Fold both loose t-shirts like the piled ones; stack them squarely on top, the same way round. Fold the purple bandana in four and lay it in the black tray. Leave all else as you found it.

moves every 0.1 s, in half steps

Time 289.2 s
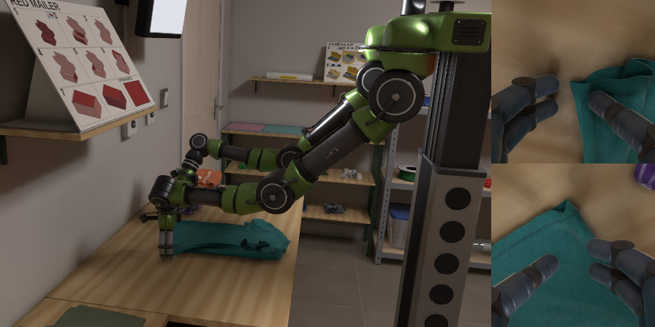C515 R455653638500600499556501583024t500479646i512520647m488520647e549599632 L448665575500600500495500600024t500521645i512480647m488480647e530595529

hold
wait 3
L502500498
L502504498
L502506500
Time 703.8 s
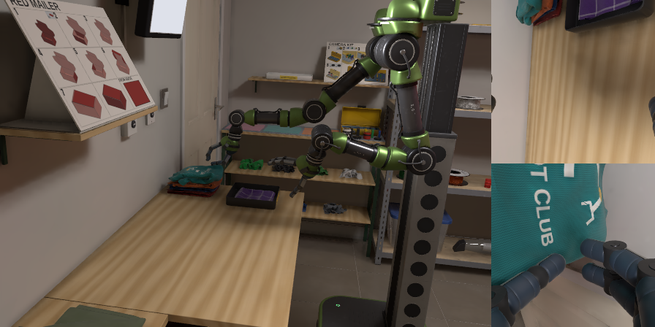C515 R467639756428569505432428514012t500485645i512515647m488514646e581574747 L542625655429555544557581491126t500575646i512426646m488426647e657595632

R502514500
R502514498
R502512498
R502514498
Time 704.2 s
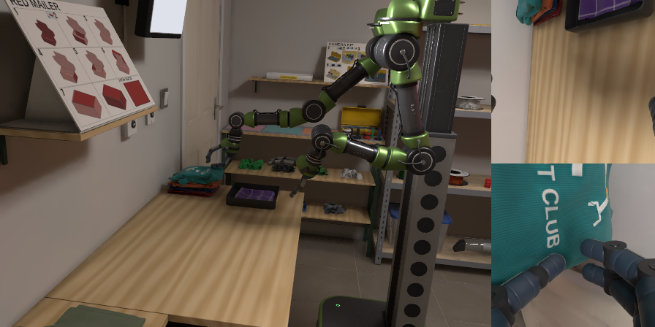C515 R467641756428569505432428514012t500485645i512515647m488514646e580573747 L542625655429555544557581491126t500575646i512426646m488426647e657595632

R502512500
R502514500
R502514500
R502514500
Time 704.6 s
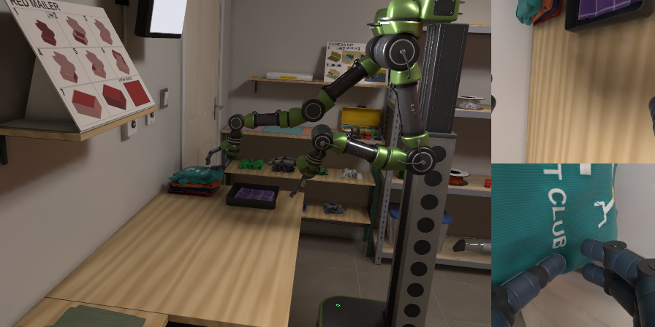C515 R467644756428569505432428514012t500485645i512515647m488514646e579573747 L542625655429555544557581491126t500575646i512426646m488426647e657595632

R504514500
R504514500
R502512500
R502510500
